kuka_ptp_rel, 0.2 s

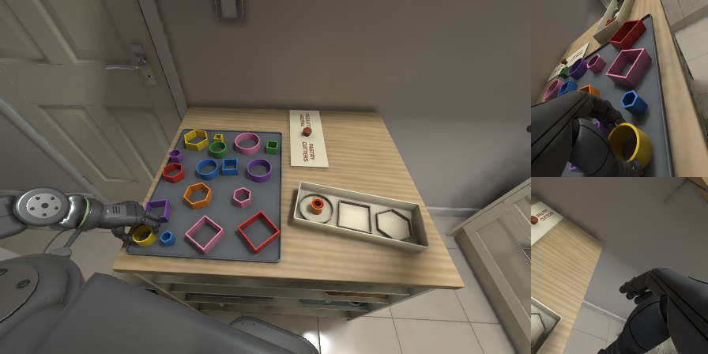R joints -7 124 23 118 -78 57 -136, 466 -293 321, 0 0 -100, 100 0 0, 81, tips 13 -10 103, 18 89 104, 3 90 105, -11 90 102, -24 88 86. L joints 68 122 -104 133 112 -30 -58, 244 381 34, 0 0 -100, -72 69 0, 40, tips 13 -12 104, 20 -64 105, 5 -65 105, -9 -34 52, -17 -33 47. Torso joints 704. Base. Head 18 51. Camera 124 25 529, 60 20 -77, 32 -95 0

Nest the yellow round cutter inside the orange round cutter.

L: PTP_REL {A1 -0.25, A2 0.92, A3 5.53, A4 2.44, A5 0.63, A6 -4.02, A7 2.61}
L: GRIP(24.9)
L: SET_ring({ring_x 0.1, ring_y 0.1, ring_z -0.9})
L: SET_little({little_x -0.7, little_y 0.0, little_z -1.1})
